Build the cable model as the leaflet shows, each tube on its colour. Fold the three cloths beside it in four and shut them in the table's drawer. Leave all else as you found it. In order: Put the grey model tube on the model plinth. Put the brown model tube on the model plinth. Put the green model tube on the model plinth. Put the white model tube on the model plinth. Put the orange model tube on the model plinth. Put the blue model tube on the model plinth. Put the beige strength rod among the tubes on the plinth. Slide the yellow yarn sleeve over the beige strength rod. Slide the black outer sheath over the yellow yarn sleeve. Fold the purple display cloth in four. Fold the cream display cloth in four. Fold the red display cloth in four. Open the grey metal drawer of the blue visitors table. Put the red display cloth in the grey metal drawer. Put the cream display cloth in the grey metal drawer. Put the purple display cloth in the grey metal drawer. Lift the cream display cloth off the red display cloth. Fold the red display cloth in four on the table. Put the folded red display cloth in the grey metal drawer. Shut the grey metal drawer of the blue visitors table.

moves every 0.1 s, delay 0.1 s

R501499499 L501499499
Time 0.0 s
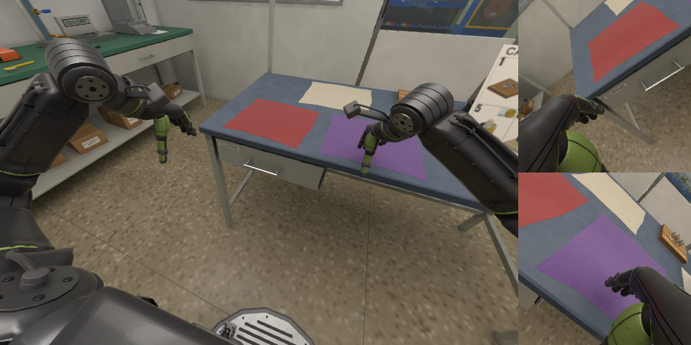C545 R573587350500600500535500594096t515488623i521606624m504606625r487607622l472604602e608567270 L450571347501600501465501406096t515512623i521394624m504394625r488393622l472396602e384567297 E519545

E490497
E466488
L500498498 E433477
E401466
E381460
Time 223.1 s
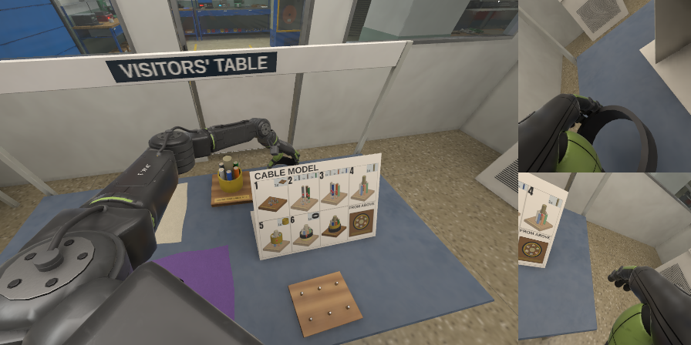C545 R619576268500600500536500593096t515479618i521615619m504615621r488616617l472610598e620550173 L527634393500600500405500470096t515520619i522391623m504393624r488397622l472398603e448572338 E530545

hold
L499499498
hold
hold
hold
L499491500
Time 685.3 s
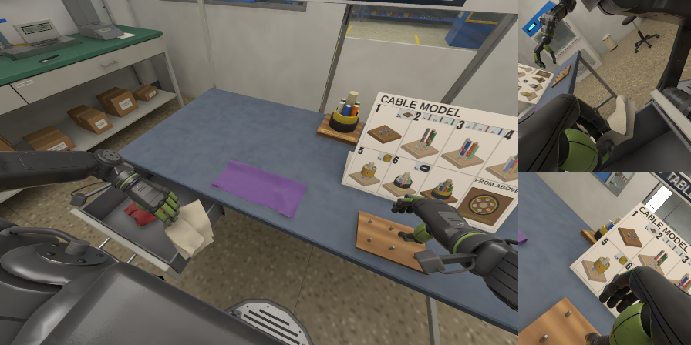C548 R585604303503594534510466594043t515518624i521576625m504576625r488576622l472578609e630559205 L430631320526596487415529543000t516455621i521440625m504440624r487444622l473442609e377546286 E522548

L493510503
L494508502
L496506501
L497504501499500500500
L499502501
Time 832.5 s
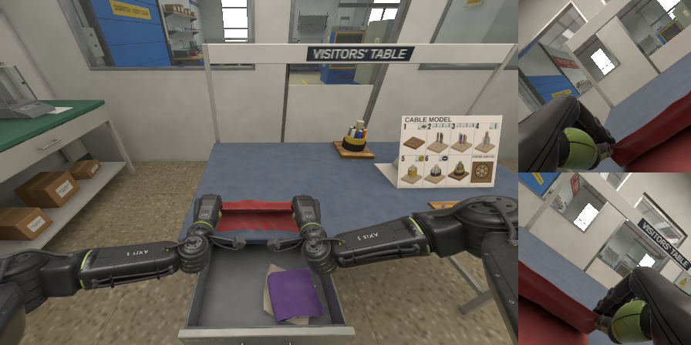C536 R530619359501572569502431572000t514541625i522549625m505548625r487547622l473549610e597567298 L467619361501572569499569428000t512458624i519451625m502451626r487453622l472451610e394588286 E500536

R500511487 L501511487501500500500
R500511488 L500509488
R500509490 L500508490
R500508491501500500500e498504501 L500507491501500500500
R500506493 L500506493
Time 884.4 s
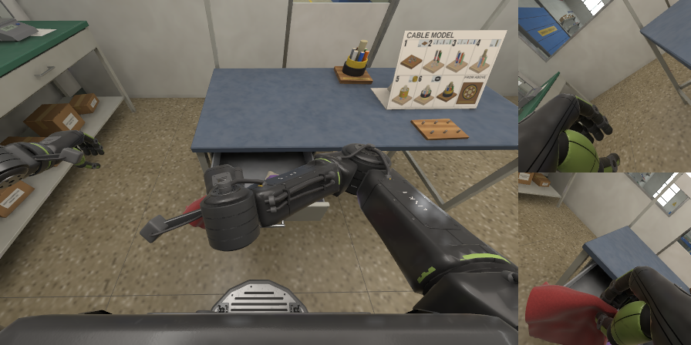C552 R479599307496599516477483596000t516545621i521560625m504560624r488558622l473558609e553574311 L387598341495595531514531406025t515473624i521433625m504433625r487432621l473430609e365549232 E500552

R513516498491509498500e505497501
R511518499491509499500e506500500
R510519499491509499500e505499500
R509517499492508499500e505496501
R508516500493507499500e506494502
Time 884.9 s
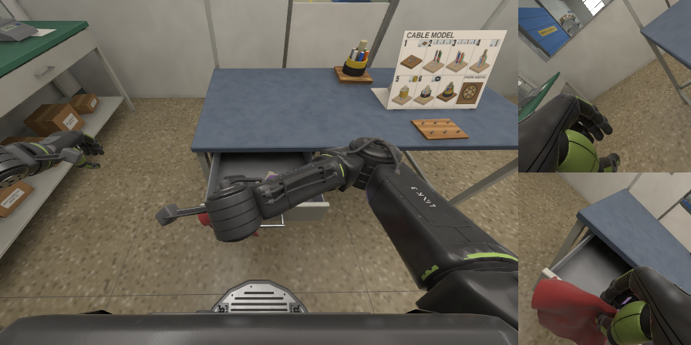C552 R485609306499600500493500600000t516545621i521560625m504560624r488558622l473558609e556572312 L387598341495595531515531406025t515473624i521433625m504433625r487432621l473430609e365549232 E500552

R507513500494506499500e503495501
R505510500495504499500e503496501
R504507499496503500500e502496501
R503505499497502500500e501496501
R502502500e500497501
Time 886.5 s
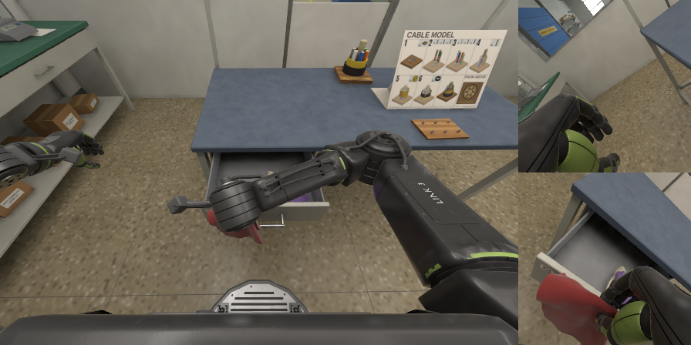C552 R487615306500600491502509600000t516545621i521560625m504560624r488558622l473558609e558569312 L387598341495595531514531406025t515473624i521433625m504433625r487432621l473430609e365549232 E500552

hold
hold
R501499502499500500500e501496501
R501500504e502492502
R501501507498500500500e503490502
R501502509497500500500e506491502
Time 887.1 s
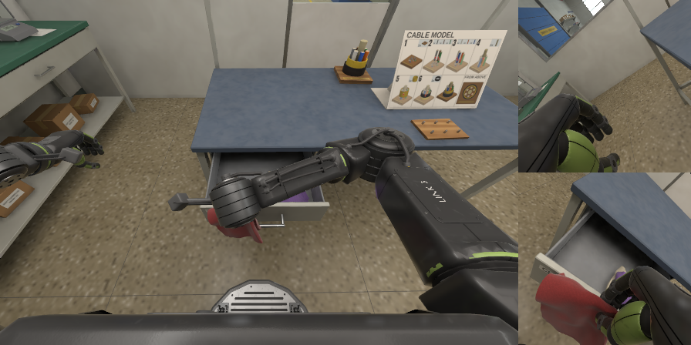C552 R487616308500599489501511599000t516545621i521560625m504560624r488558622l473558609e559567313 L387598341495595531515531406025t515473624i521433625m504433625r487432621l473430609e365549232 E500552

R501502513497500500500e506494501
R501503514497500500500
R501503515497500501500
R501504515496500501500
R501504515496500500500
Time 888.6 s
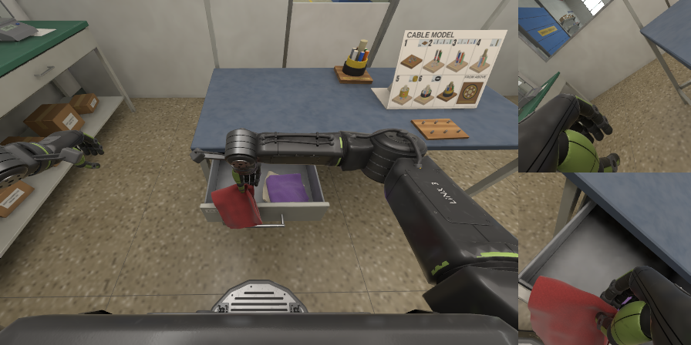C552 R487624331500595468501532595000t516545621i521560625m504560624r488558622l473558609e564569312 L387598341495595531514531406025t515473624i521433625m504433625r487432621l473430609e365549232 E500552

R501508513496500500500
R501509512497500500500
R501509511498500501500
R500510510
R501512509
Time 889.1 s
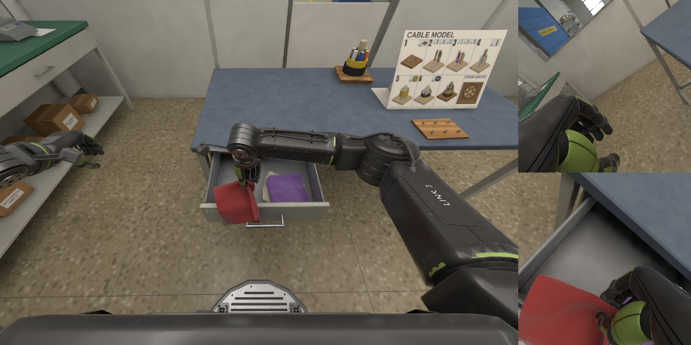C552 R487630338499593463501537593000t516545621i521560625m504560624r488558622l473558609e562571311 L387598341495595531514531406025t515473624i521433625m504433625r487432621l473430609e365549232 E500552

R501513507501500500500
R501513506502500500500
R501513506502500500500
R501513506
R501513506501500500500
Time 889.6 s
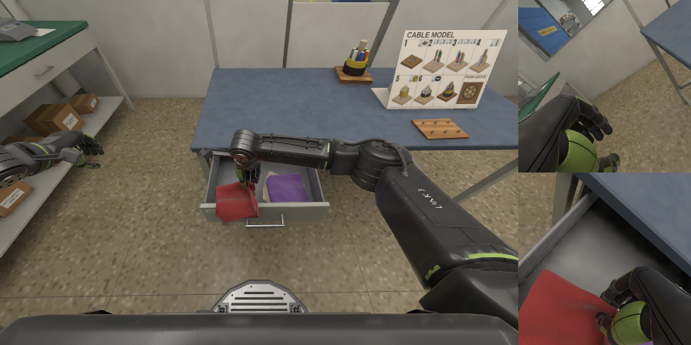C552 R487637342500593464501536593000t516545621i521560625m504560624r488558622l473558609e561575311 L387598341495595531514531406025t515473624i521433625m504433625r487432621l473430609e365549232 E500552

R501513505
R501513505502500500500
R501513505
R501512504
R501510504501500500500
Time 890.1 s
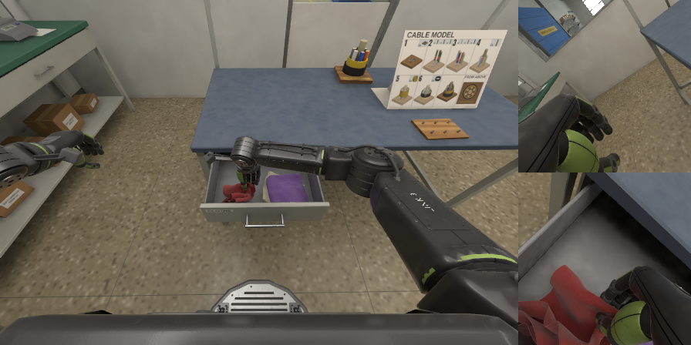C552 R487645345500594466501534594000t516545621i521560625m504560624r488558622l473558609e559578310 L387598341495595531514531406025t515473624i521433625m504433625r487432621l473430609e365549232 E500552

R501508504
R501506503501500500500
R500504502
R500503501
hold
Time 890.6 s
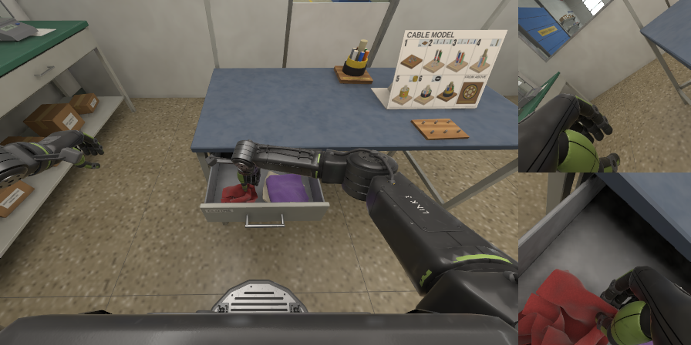C552 R487649347500594467501533594000t516545621i521560625m504560624r488558622l473558609e557580309 L387598341495595531514531406025t515473624i521433625m504433625r487432621l473430609e365549232 E500552

R501500499
hold
hold
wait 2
R501499500501500500500
R501499501
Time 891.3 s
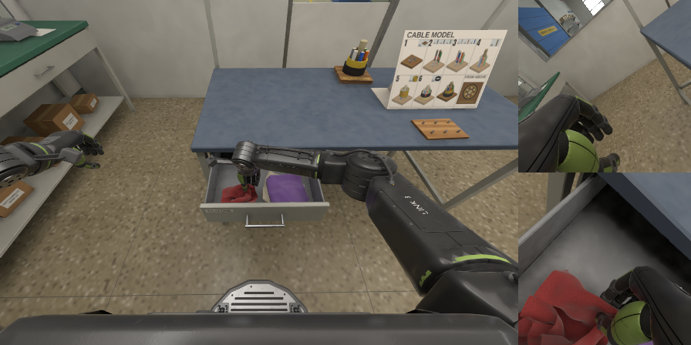C552 R487649347500595467501533595000t516545621i521560625m504560624r488558622l473558609e557580309 L387598341495595531514531406025t515473624i521433625m504433625r487432621l473430609e365549232 E500552

R501500502501500501500
R500500504502500501500
R501500505502500500500
R501500504502500500500
R501501504502500500500
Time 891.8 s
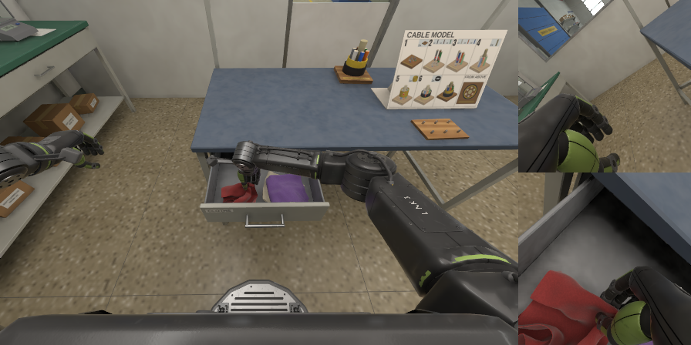C552 R487649350500595470501530595000t516545621i521560625m504560624r488558622l473558609e557580309 L387598341495595531514531406025t515473624i521433625m504433625r487432621l473430609e365549232 E500552

R501501504502500500500
R500500504502500500500
R501500505502500500500
R501501505502501500500
R501501504502501501500
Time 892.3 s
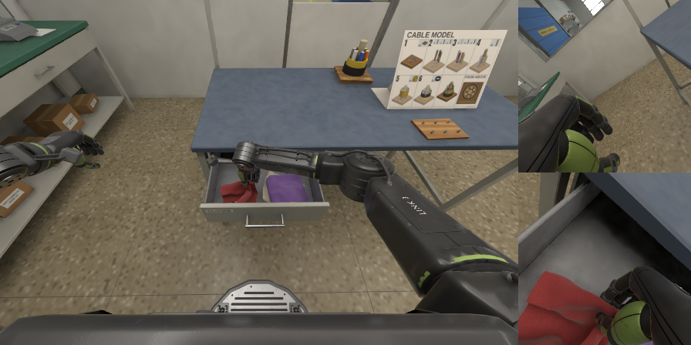C552 R488650353500596473501527596000t516545621i521560625m504560624r488558622l473558609e556581309 L387598341495595531514531406025t515473624i521433625m504433625r487432621l473430609e365549232 E500552

R501501504502500501500
R501500505502500500500
R500500505503500500500
R500500504503500500500
R501501504503500500500
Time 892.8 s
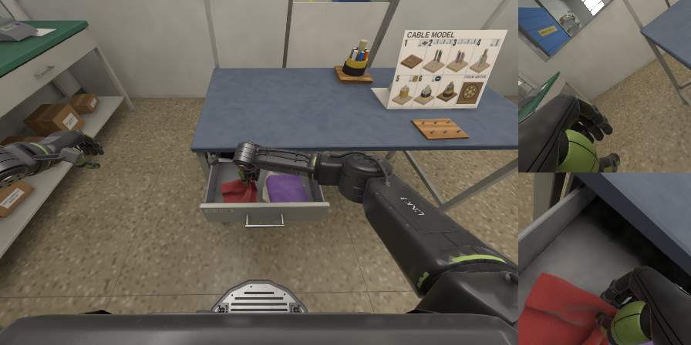C552 R487651355499597477501523597000t516545621i521560625m504560624r488558622l473558609e555581308 L387598341495595531514531406025t515473624i521433625m504433625r487432621l473430609e365549232 E500552

R501500504503500500500
R501500504503500500500
R501500504503500500500
R501500504503500500500
R500500504504500501500e498497501
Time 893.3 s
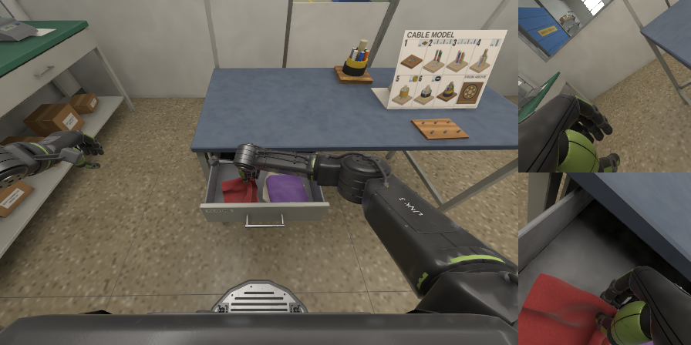C552 R488652358500598482501518598000t516545621i521560625m504560624r488558622l473558609e555582308 L387598341495595531514531406025t515473624i521433625m504433625r487432621l473430609e365549232 E500552

R500501504504500500500e498498500
R501500505503500500500
R501501504503500500500
R501500504503500500500
R501500504503500500500
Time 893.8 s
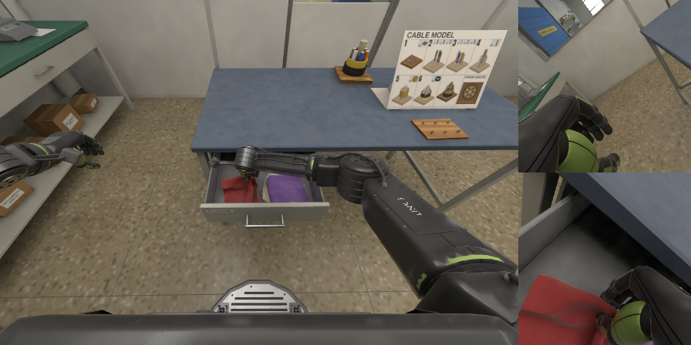C552 R488653361500599488501512599000t516545621i521560625m504560624r488558622l473558609e554582308 L387598341495595531514531406025t515473624i521433625m504433625r487432621l473430609e365549232 E500552

R501500504503500500500
hold
R500499501502500501500
hold
R501499500500500500500
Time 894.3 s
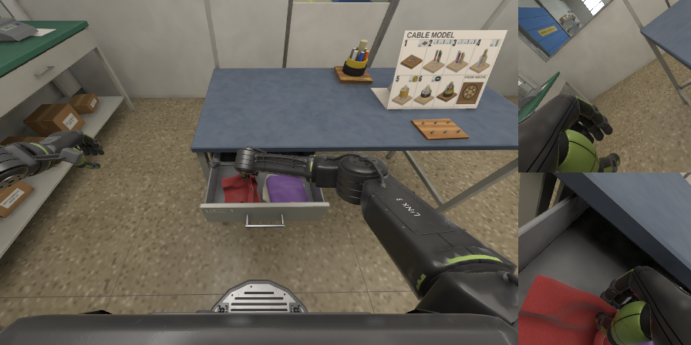C552 R487654363499600492501508600000t516545621i521560625m504560624r488558622l473558609e554582308 L387598341495595531514531406025t515473624i521433625m504433625r487432621l473430609e365549232 E500552

R501499499
hold
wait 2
R501500499
R501502499
R501503499
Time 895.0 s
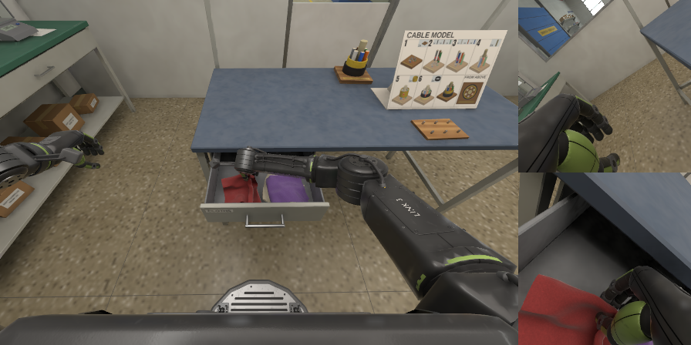C552 R488654363500600492501508600000t516545621i521560625m504560624r488558622l473558609e554582308 L387598341495595531514531406025t515473624i521433625m504433625r487432621l473430609e365549232 E500552

R501502500
R501501500
R501501499r500499500
Rt501506498i499493498m500498500r500501500l500502500
R501499498t500493501i499500499m500503500r500505500l499507500
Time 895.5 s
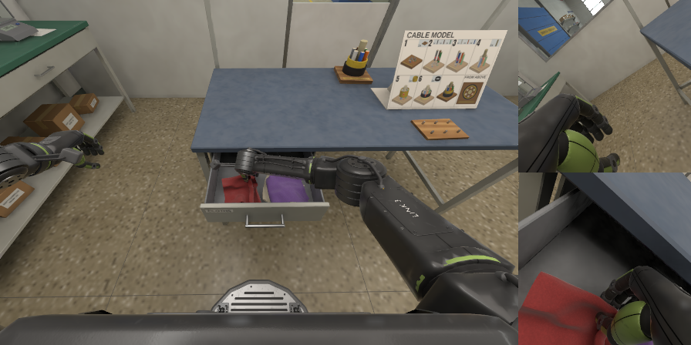C552 R488656363500600492501508600000t516545621i521560625m504560624r488558622l473559609e554583308 L387598341495595531514531406025t515473624i521433625m504433625r487432621l473430609e365549232 E500552

Rt499482503i500507500m500508501r500508499l499510500
R501499498t499480503i500508501m500508501r500509500l500508500
Rl500506500
Rt500494500
R501497499t500499500r500501500l500502500
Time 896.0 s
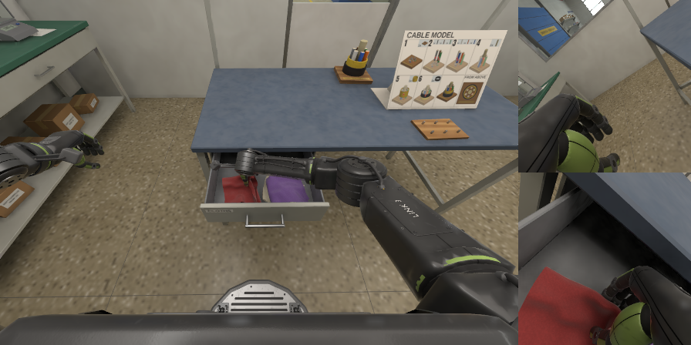C552 R488656362500600492501508600028t515525624i521568626m504568625r488568622l472570609e554583308 L387598341495595531514531406025t515473624i521433625m504433625r487432621l473430609e365549232 E500552

R501494499501500500500
R500491499
R500489499501500500500
R500486499502500500500
R501484499
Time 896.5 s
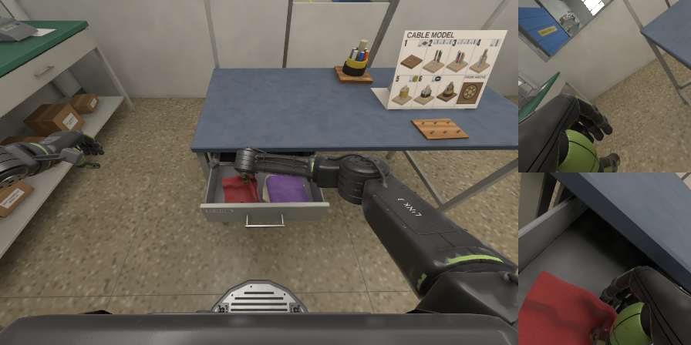C552 R488651362500600494501506600027t515526624i521568626m504568625r488568622l472570609e555581308 L387598341495595531514531406025t515473624i521433625m504433625r487432621l473430609e365549232 E500552

R501481498502500500500e504489504
R501480497502500500500
R501479497502500500500
R501479496
R501479496501500500500
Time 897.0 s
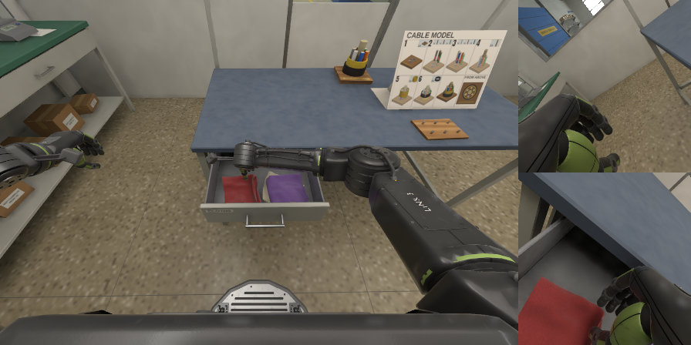C552 R488641361500600497501503600027t515526624i521568626m504568625r488568622l472570609e559576310 L387598341495595531515531406025t515473624i521433625m504433625r487432621l473430609e365549232 E500552

R501479496
R501479495501500500500
R501479495
R501479495501500500500e503488503
R502479495501500500500e504487503
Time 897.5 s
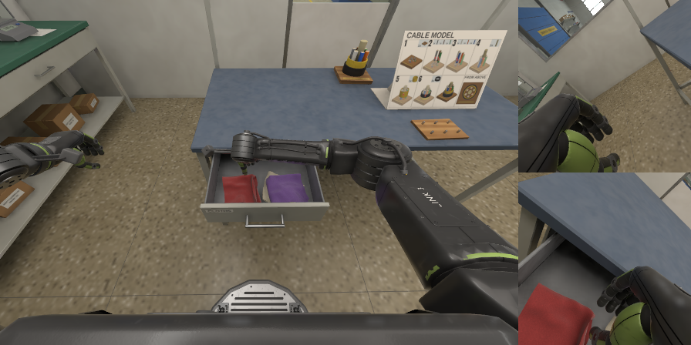C552 R488630359500600499501501600027t515526624i521568626m504568625r488568622l472570609e561571311 L387598341495595531514531406025t515473624i521433625m504433625r487432621l473430609e365549232 E500552

R504480494
R505481493
R506481493499500500500
R508481492497500500500
R510482492497500500500
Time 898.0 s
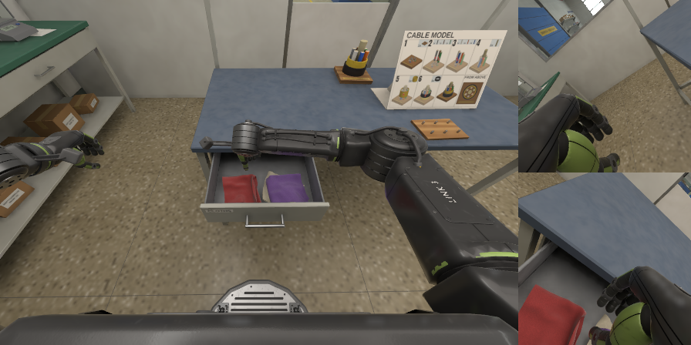C552 R490620356500600498501502600027t515526624i521568626m504568625r488568622l472570609e565566312 L387598341495595531514531406025t515473624i521433625m504433625r487432621l473430609e365549232 E500552

R510483491497500500500
R510485492497500500500
R508487493497500500500
R507489494
R506491495498500500500
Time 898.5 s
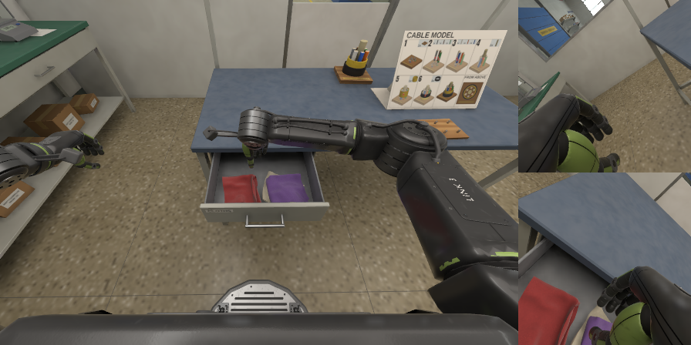C552 R495613352500600493502507600027t515526624i521568626m504568625r488568622l472570609e570563312 L387598341495595531514531406025t515473624i521433625m504433625r487432621l473430609e365549232 E500552

R505493496
R504494497e500493501
hold
hold
hold
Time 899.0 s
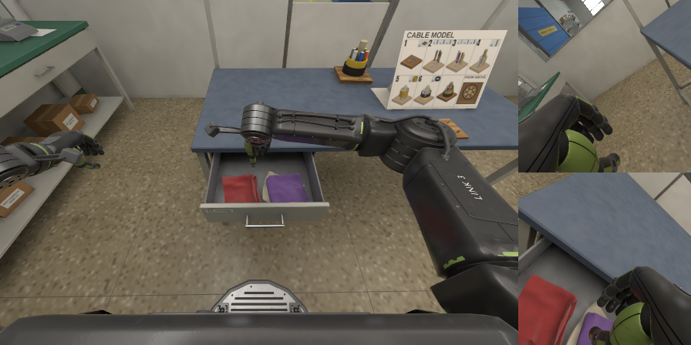C552 R496611351500600492501508600027t515526624i521568626m504568625r488568622l472570609e571561312 L387598341495595531514531406025t515473624i521433625m504433625r487432621l473430609e365549232 E500552

R502500495
R503500490502500501500t500499500i500501500m500501500r500501500l500501500
R503501485504500502500
R504502481505499503500m500501500r500501500
R505503476506499504500r500501500l500501500
R506504471507500504500t500499500i500501500m500501500r500501500l500501500
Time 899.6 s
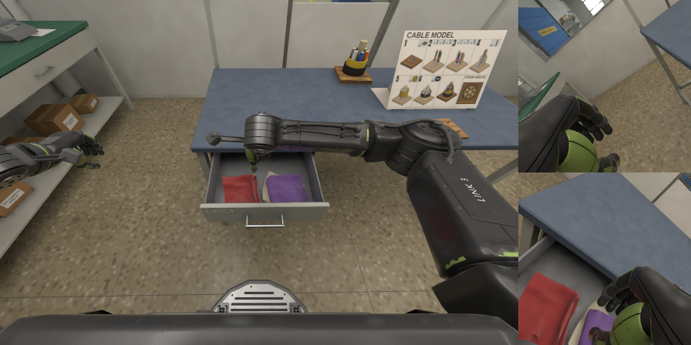C552 R497612345497600498501502600029t515525624i521569626m504569625r487569622l472571609e576564310 L387598341495595531514531406025t515473624i521433625m504433625r487432621l473430609e365549232 E500552

R506504469507500504500r500501500
R506504470508499504500t500498500i500502500m500502500r500502500l500502500e509509495
R506505470508500504500r500501500e507508496
R505506470508500505500r500501500e505510496
R505508471508499505500
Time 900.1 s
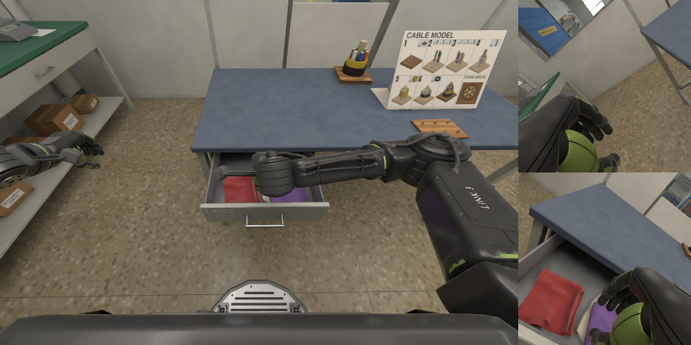C552 R499615331490599511501489599032t515523624i521570626m504571625r487571622l472573609e581568308 L387598341495595531514531406025t515473624i521433625m504433625r487432621l473430609e365549232 E500552

R505511473508499504500
R504514474508499505500
R503516475509498505500
R504518476510498505500e499521493
R503520479509498505500e498520492
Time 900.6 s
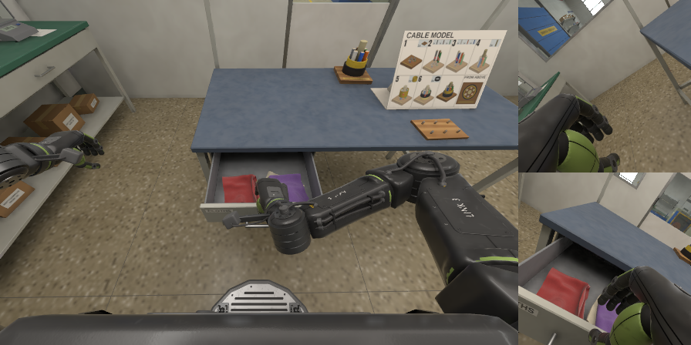C552 R500622316480594529500471596033t515523624i521571626m504571626r487571622l472573609e582580304 L387598341495595531514531406025t515473624i521433625m504433625r487432621l473430609e365549232 E500552

R502522484506499504500e498519492
R502524490504500503500e498517492
R501524495e499514494
R501522499e499509496
R501519501
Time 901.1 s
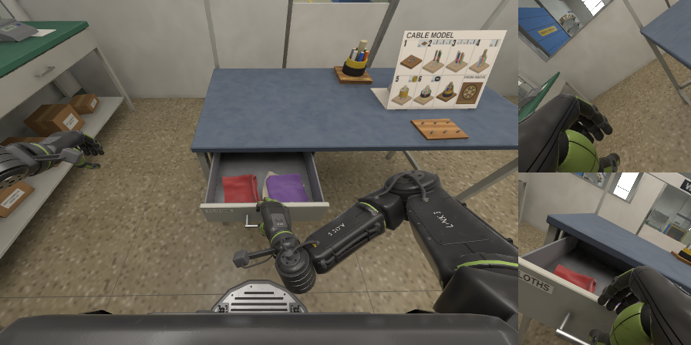C552 R501634311475590536501463593033t515523624i521571626m504571626r487571622l472573609e581588300 L387598341495595531514531406025t515473624i521433625m504433625r487432621l473430609e365549232 E500552

R501514501
R501510501
R501507500
R501504500
hold
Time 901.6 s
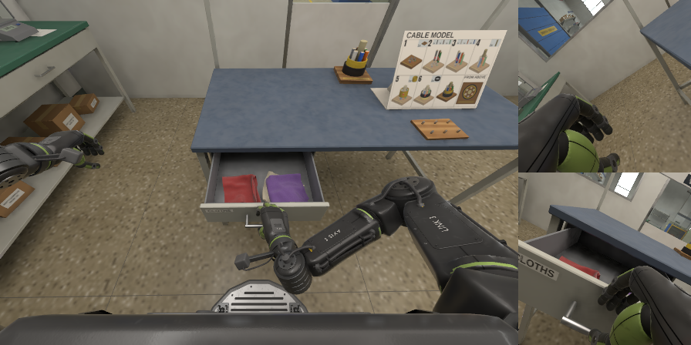C552 R501641311475590536501463593033t515523624i521571626m504571626r487571622l472573609e582590299 L387598341495595531514531406025t515473624i521433625m504433625r487432621l473430609e365549232 E500552

hold
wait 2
R501501500
R501503500
R501505499
R501505499
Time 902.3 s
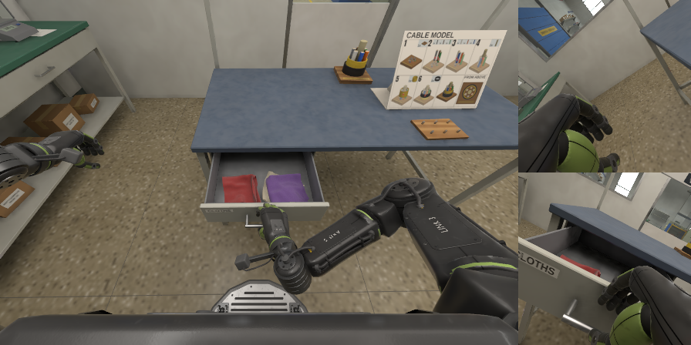C552 R501642311475590536501463593033t515523624i521571626m504571626r487571622l472573609e582591298 L387598341495595531514531406025t515473624i521433625m504433625r487432621l473430609e365549232 E500552

R500505499
R500505499
R501505499
R501505500
R501505500
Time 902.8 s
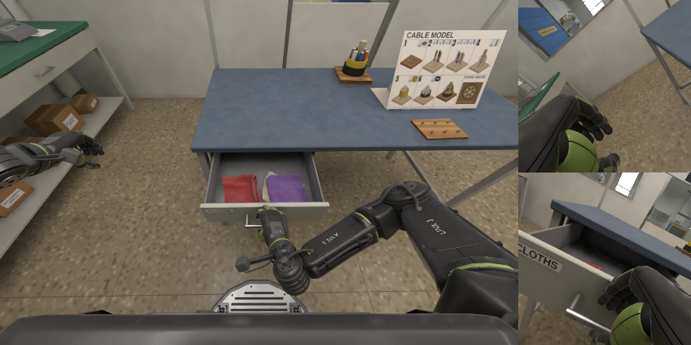C552 R501645311475590536501463593033t515523624i521571626m504571626r487571622l472573609e581592298 L387598341495595531514531406025t515473624i521433625m504433625r487432621l473430609e365549232 E500552

R501505499e498500501
R501505499
R500505500
R500506499
R501505499
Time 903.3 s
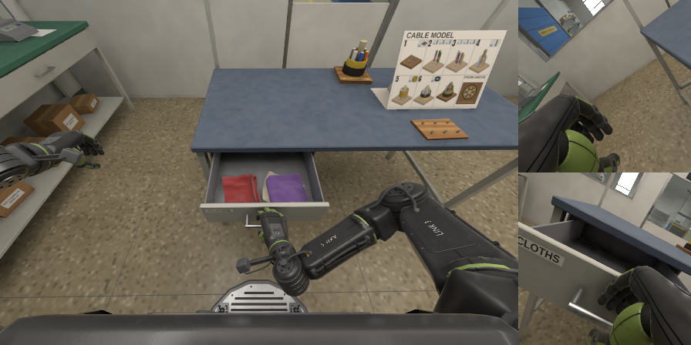C552 R501649311475590536501463593033t515523624i521571626m504571626r487571622l472573609e581593297 L387598341495595531515531406025t515473624i521433625m504433625r487432621l473430609e365549232 E500552

R501504500
R501504500
R501503499
hold
hold
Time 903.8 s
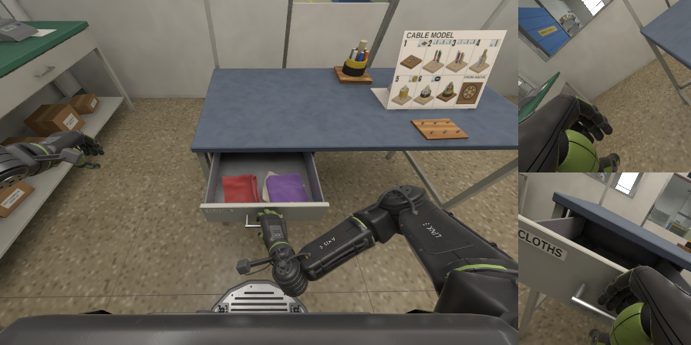C552 R501651311475590536501463593033t515523624i521571626m504571626r487571622l472573609e581594296 L387598341495595531514531406025t515473624i521433625m504433625r487432621l473430609e365549232 E500552

Rt500501500i500497500m500498500r500498500l500499500
Rt500505500i500493500m500495500r500494500l500495500
Rm500495500
Rt500504500i500493500m500494500r500494500l500495500
Rt500504500i500493499m500494499r500494500l500495500
Ri500493499m500494499r500494500l500495500
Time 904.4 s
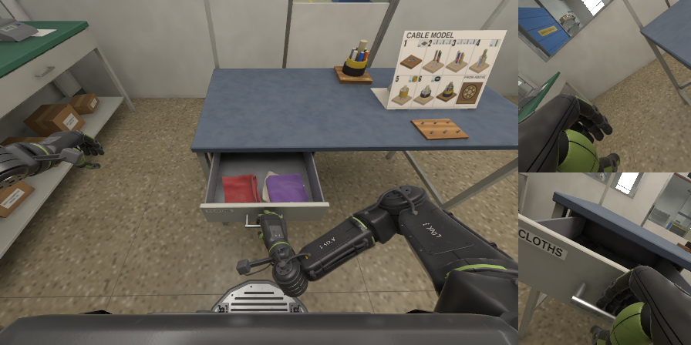C552 R501651311475590536501463593022t515528624i521563626m504565626r487565622l472568609e581594296 L387598341495595531514531406025t515473624i521433625m504433625r487432621l473430609e365549232 E500552

Rt500504500i500499499m500495500r500494500l501495500
R501500499500499500500t500504500m500496500r500494500l501495500
Rt500504500m500501500r500499499l500495500
Rt500504500l500495500
Rt500504500l500500499
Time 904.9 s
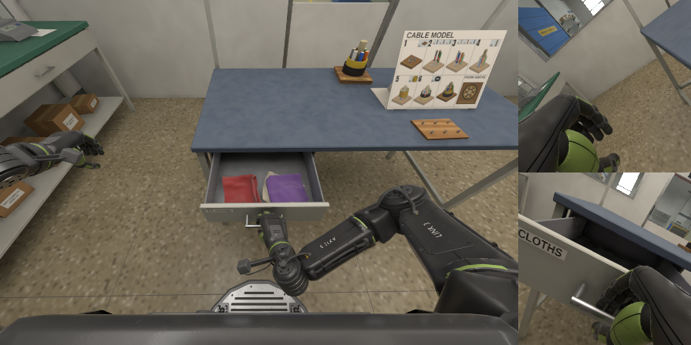C552 R501651311475590536500463593013t515533624i521562625m504561625r487559622l472561609e581594296 L387598341495595531514531406025t515473624i521433625m504433625r487432621l473430609e365549232 E500552

Rt500504500i500501500l500501500
Rt500504500
Rt500504500
Rt500504500l500499500
Rt500500499r501500500
Rt500504498i500497499m500499499r500499500l500498500
